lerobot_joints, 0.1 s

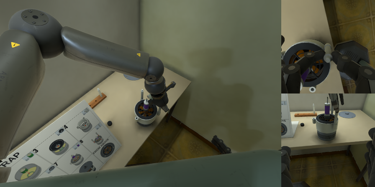R joints -65 -4 53 129 -72 33 86, 180 -278 227, 80 55 -23, 58 -81 10, 126, tips 0 -75 145, 23 74 147, 0 74 147, -23 74 147. L joints 100 -4 -113 100 -52 -6 -141, 434 -152 205, 14 -25 -96, -90 -44 -2, 7, tips 0 13 143, 23 -78 145, 0 -11 146, -23 -85 143. Torso joints 897. Base. Camera 124 -10 776, 57 -6 -82, -11 -99 0
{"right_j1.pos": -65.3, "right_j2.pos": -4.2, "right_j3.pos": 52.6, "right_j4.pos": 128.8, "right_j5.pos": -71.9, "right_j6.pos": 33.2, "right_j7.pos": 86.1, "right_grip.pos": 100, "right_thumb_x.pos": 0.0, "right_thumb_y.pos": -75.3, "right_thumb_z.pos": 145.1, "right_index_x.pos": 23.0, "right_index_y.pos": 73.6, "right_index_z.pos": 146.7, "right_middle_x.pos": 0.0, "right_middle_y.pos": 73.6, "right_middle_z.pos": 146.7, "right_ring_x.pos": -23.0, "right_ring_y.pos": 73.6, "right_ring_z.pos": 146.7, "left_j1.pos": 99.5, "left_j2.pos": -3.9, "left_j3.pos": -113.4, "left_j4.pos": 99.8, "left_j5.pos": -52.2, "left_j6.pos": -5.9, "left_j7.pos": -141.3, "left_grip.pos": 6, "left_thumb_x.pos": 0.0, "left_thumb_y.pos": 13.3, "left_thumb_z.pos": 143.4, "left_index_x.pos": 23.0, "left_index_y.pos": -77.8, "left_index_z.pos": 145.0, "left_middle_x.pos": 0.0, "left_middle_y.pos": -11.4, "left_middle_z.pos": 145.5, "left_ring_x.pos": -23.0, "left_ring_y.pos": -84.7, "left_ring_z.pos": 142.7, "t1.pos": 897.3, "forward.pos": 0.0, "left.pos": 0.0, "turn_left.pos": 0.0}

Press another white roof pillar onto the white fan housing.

{"right_j1.pos": -65.3, "right_j2.pos": -4.2, "right_j3.pos": 52.5, "right_j4.pos": 128.8, "right_j5.pos": -71.9, "right_j6.pos": 33.2, "right_j7.pos": 86.1, "right_grip.pos": 100, "right_thumb_x.pos": 0.0, "right_thumb_y.pos": -75.3, "right_thumb_z.pos": 145.1, "right_index_x.pos": 23.0, "right_index_y.pos": 73.6, "right_index_z.pos": 146.8, "right_middle_x.pos": 0.0, "right_middle_y.pos": 73.6, "right_middle_z.pos": 146.8, "right_ring_x.pos": -23.0, "right_ring_y.pos": 73.6, "right_ring_z.pos": 146.8, "left_j1.pos": 99.4, "left_j2.pos": -3.9, "left_j3.pos": -113.5, "left_j4.pos": 99.7, "left_j5.pos": -52.2, "left_j6.pos": -5.9, "left_j7.pos": -141.3, "left_grip.pos": 0, "left_thumb_x.pos": 0.0, "left_thumb_y.pos": 14.1, "left_thumb_z.pos": 143.3, "left_index_x.pos": 23.0, "left_index_y.pos": -78.9, "left_index_z.pos": 145.0, "left_middle_x.pos": 0.0, "left_middle_y.pos": -12.0, "left_middle_z.pos": 146.1, "left_ring_x.pos": -23.0, "left_ring_y.pos": -86.4, "left_ring_z.pos": 141.8, "t1.pos": 897.2, "forward.pos": 0.0, "left.pos": 0.1, "turn_left.pos": 0.0}
